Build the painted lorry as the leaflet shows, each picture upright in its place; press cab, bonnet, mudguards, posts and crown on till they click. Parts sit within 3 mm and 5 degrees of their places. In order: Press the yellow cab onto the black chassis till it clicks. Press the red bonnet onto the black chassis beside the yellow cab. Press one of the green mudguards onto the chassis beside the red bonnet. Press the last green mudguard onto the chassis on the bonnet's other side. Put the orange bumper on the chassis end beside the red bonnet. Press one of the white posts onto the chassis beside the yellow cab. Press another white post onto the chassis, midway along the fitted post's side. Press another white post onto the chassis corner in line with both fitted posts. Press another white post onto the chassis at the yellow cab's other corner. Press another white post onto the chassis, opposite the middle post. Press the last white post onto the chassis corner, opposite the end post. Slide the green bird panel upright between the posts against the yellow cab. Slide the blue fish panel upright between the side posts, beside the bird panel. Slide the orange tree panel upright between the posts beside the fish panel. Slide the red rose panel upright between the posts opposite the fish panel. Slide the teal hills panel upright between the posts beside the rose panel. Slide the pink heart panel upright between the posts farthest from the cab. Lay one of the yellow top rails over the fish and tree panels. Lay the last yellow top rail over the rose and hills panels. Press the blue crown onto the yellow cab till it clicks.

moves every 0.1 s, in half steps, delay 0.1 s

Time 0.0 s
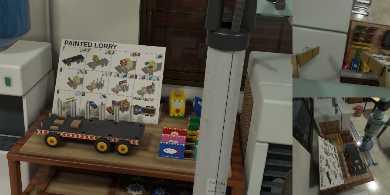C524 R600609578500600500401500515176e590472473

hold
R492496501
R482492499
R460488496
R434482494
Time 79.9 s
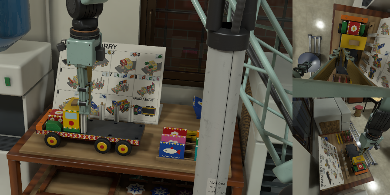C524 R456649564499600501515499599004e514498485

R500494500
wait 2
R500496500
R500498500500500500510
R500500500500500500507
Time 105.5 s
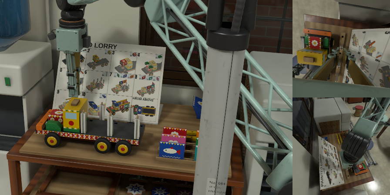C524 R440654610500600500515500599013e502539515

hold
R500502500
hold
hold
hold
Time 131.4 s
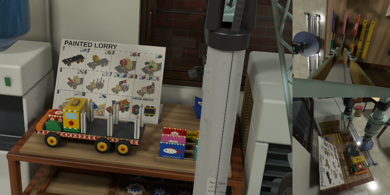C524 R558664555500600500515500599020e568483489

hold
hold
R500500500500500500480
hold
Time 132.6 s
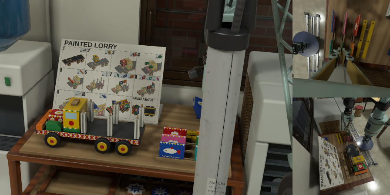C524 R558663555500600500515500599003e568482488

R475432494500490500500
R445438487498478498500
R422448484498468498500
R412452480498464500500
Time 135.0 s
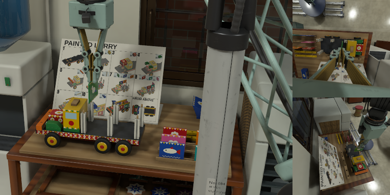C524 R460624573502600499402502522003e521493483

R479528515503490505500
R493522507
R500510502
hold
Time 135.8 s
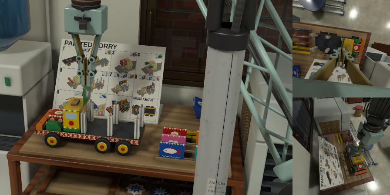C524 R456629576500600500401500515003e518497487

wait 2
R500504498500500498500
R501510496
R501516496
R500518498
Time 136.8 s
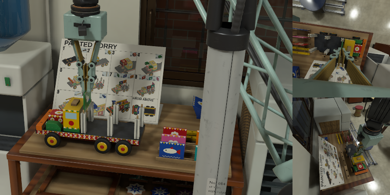C524 R456634575501600500401501515003e517498488

R500538500
R500544500
R500540500
R500530498
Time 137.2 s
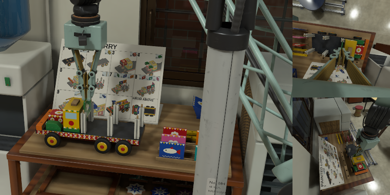C524 R456643575501600500401501515003e515501490

R500518500
R500514500
hold
hold
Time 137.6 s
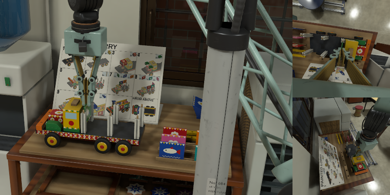C524 R456647575501600500401501515003e514503491

hold
hold
R500500500500500500510
R500500500500500500506
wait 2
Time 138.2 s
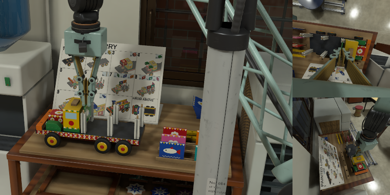C524 R456647575501600501401500515008e514503491

R500498500
R500488500
R502478498500502500500
R514478498500508500500
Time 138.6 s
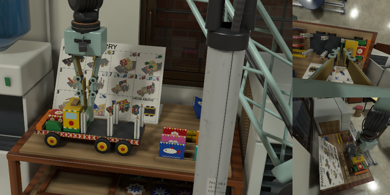C524 R456645575501600501401500515012e514502491

R531484497500516500508
R547490495498526500500
R560494493498534500500
R564498494500538500500
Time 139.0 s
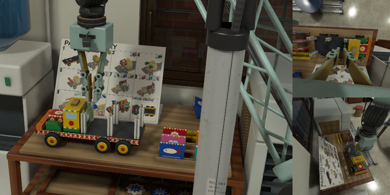C524 R462642575500600500404500527019e519498489

R564498494500536500500
R564494492498536500500
R566496492498538498500
R564498492498536498500
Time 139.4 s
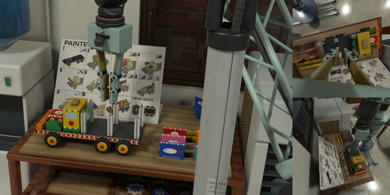C524 R476641573500600500415499553020e527493487

R562500489498536498500
R563504487498536498500
R561504483500536498500
R562508481500536498500
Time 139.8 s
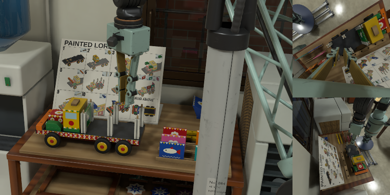C524 R490641571500600500434500575020e535488485

R560512479498536498500
R558514477498536498500
R557518474498536498500
R555522470498536498500
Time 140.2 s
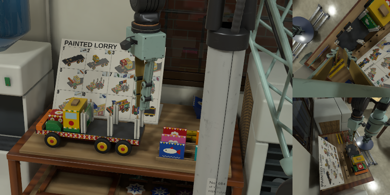C524 R504644566500600500457500590020e542484483

R554524466500536498500
R553528462500536500500
R551534457498536500500
R549538457498536498500
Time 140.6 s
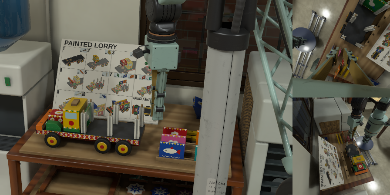C524 R516649559499600501484499599020e547481481

R544536454498534498500
R534532461498528498500
R525526469498520498500
R513516480498510498500
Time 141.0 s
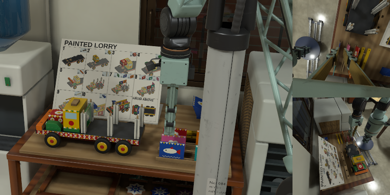C524 R525657550499600500510500600020e551480481

R508508489500504498500
R503504496
R500502498498502500500
hold
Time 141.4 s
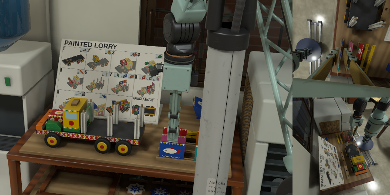C524 R527660547500600501515499599020e551480481

hold
hold
R500508500
R500518500
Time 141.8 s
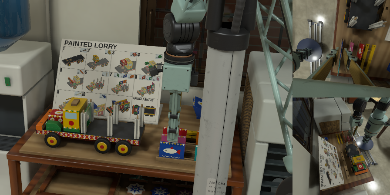C524 R527660547500600500516500599020e551480481

R500530500
R500536500
R500532500
R500520500
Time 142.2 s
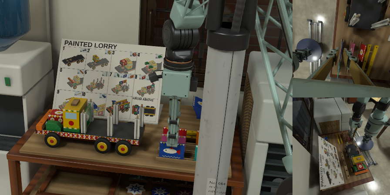C524 R527666547500600500516500599020e550483485

R500508500
hold
hold
R500500500502500500480
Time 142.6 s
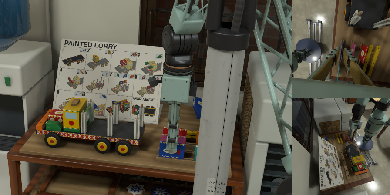C524 R527669547500600500516500599020e549485487

R500500500
hold
hold
hold
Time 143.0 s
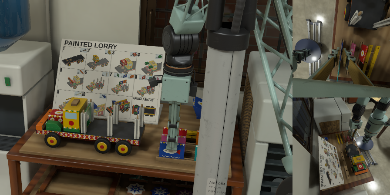C524 R527669547500600501516500599003e549485486

hold
R500498500
R500488500
R500472500
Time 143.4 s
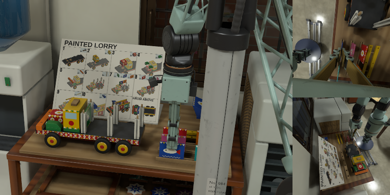C524 R527668547500600500516500599003e549485486

R498448500
R495426505
R487420516
R475426533
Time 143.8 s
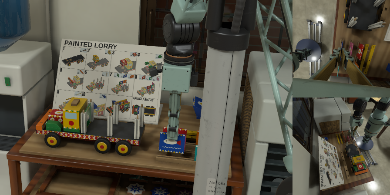C524 R527658547500600501516499599003e551479479

R458438550
R442450560
R429460564
R422464561500500500500
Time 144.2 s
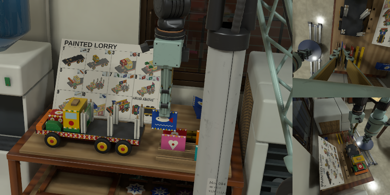C524 R518643557500600500516500599003e550478476

R418468556
R415472554
R411472551
R409474551
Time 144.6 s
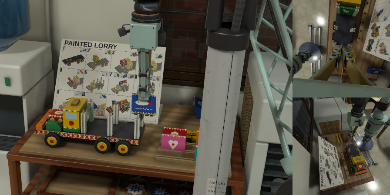C524 R501635569501600499516501599003e541484482

R407478548
R408482546
R417486540
R428490533
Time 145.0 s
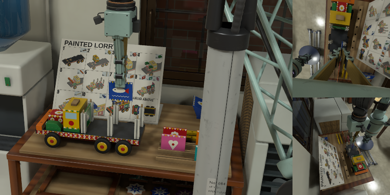C524 R481629579502600499516501599003e531492488

R450506525
R469520515
R485522508
R496514501
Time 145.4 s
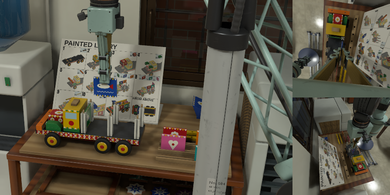C524 R470630585501600499516501599003e524498492

R500508500
R500504500
hold
R500502500
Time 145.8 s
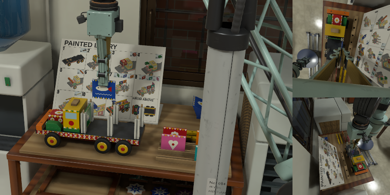C524 R469632585500600500516500599003e524498492

hold
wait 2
R500506500
R498514500502500502500
R498522502
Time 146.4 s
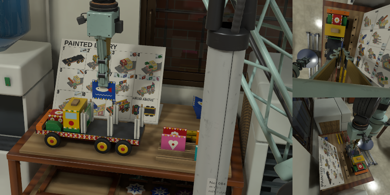C524 R469633585500600500516500599003e524499493

R500524500
R500526500
R500526500
R500536500
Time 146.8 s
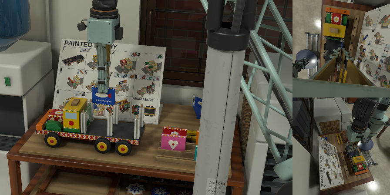C524 R469639585499600501516500599003e523500494

R500546500
R500554500
R500554500
R500542500
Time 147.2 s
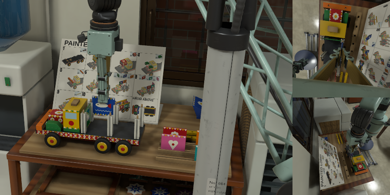C524 R469651585499600500516500599003e521505498

R500526500
R500512500
R500506500
hold
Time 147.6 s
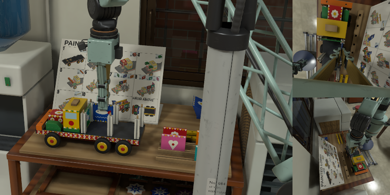C524 R469654585499600501516500599003e520506499

R500504500
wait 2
R500504500500500500510
R500504500500500500506
hold
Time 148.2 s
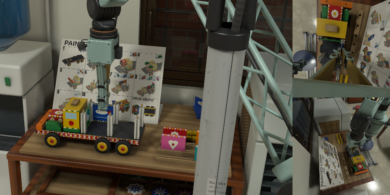C524 R469654585500600501516499599003e520506499

hold
hold
hold
R500492500
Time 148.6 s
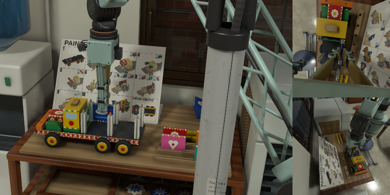C524 R469655585500600501516499599012e520507499

R500480500
R504460499
R510440498
R529438494500500500508
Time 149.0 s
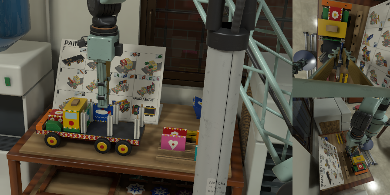C524 R469650585500600501516499599012e521504497

R552456490
R575480487
R594494484
R604502482
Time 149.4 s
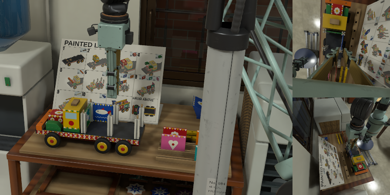C524 R480641583499600502516499599020e529496492

R606508480
R604512480
R604516480
R606518482
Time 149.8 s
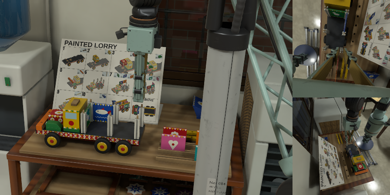C524 R505643578498600502516499599020e544487489

R604520482
R602522481
R602524481
R604526482
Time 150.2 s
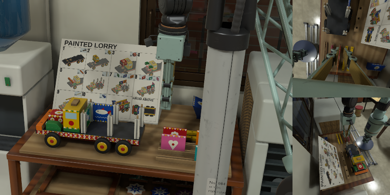C524 R525646575498600501516499599020e553485488

R604526482
R598524481
R592524482499498496500
R575526487
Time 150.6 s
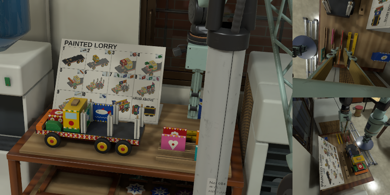C524 R548652570498600501516499599020e564483488

R548532491
R523532495
R508522499
R502512500
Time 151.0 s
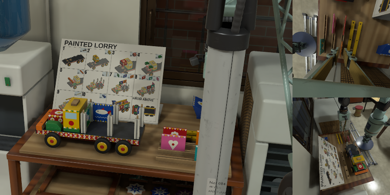C524 R560659568499600501515500599020e570485492

hold
R498502500
hold
hold
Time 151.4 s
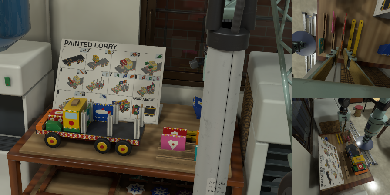C524 R560660568500600501515499599020e569485492

hold
R500508500
R498518500
R498530500498502500500
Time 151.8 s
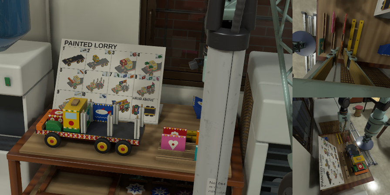C524 R560662568500600501515499599020e569486493

R498534498
R500530500
R500518500
R500508500
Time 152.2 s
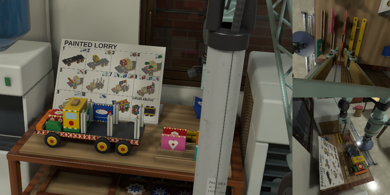C524 R559668568500600499516501599020e568489497

hold
hold
R500498500502500500480
hold
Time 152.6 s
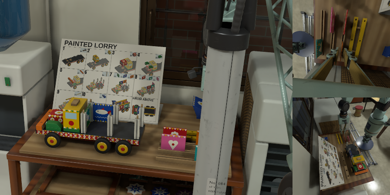C524 R559669568500600500516500599020e568490498

hold
hold
hold
hold
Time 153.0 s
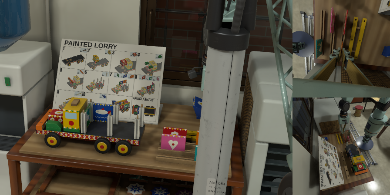C524 R559669568500600500516500599003e568489497

hold
R500488500
R500474500
R498448500
